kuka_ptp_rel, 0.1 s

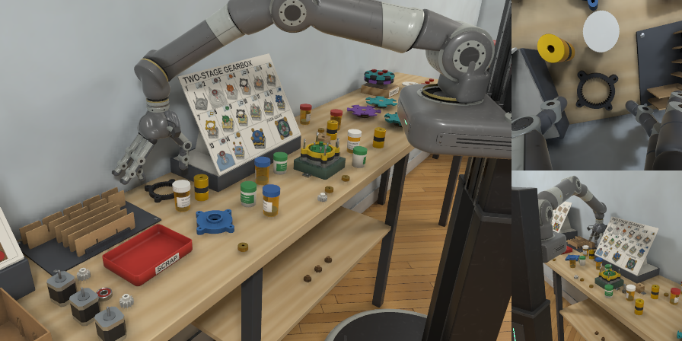R joints -7 70 -17 54 0 68 -72, 788 -9 78, 0 0 -100, 71 70 0, 104, tips 0 -65 176, 30 123 159, 0 63 178, -30 122 159. Torso joints 893. Base. Camera 363 1117 647, 13 -89 -44, -99 -15 1

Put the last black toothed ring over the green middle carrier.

PTP_REL {A1 0.03, A2 0.23, A3 0.06, A4 -0.07, A5 0.06, A6 -0.21, A7 0.08}
